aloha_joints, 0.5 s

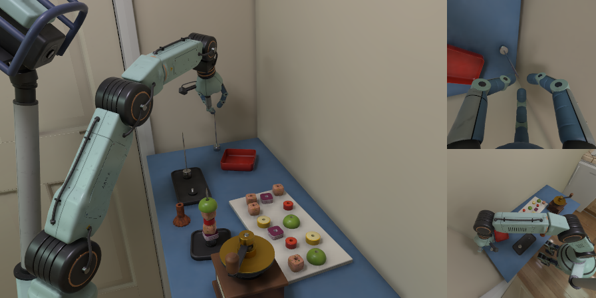R joints -32 22 54 2 69 -19, 556 348 173, 28 33 -90, 59 68 44, 23, tips 0 -20 147, 17 10 147, -17 10 147. Torso joints 84. Base. Camera -15 -738 605, 43 79 -44, 86 -51 -5
[-0.562, 0.376, 0.937, 0.028, 1.209, -0.340, 0.16, 0.000, -0.020, 0.147, 0.017, 0.010, 0.147, -0.017, 0.010, 0.147, 0.084, 0.000, 0.000, 0.000]

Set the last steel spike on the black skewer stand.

[-0.535, 0.360, 1.235, 0.057, 0.928, -0.394, 0.16, 0.000, -0.019, 0.147, 0.017, 0.010, 0.147, -0.017, 0.010, 0.147, 0.084, 0.000, 0.000, 0.000]
